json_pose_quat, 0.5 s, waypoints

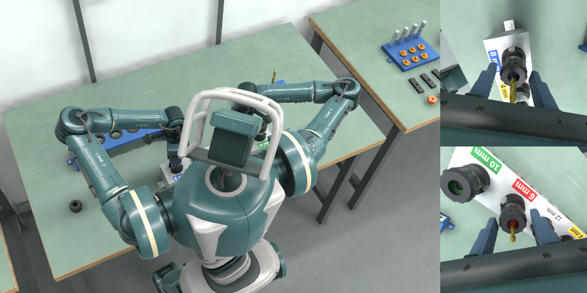R 344 -243 940, 0 0 -100, -78 63 0, 52. L 345 2 941, 0 -1 -100, 92 -40 0, 52. Base. Camera -484 335 2307, 49 -29 -82, -44 -89 6
{"right": {"position": [0.344, -0.243, 0.940], "rotation": [0.003, -0.431, 0.902, 0.000], "gripper": 0.052}, "left": {"position": [0.345, 0.002, 0.941], "rotation": [0.002, 0.835, 0.550, -0.003], "gripper": 0.052}, "base": [0.000, 0.000, 0.000]}

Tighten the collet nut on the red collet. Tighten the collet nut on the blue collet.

{"right": {"rotation": [0.002, -0.430, 0.903, 0.000], "gripper": 0.032}, "left": {"rotation": [0.000, 0.803, 0.596, -0.004], "gripper": 0.032}}
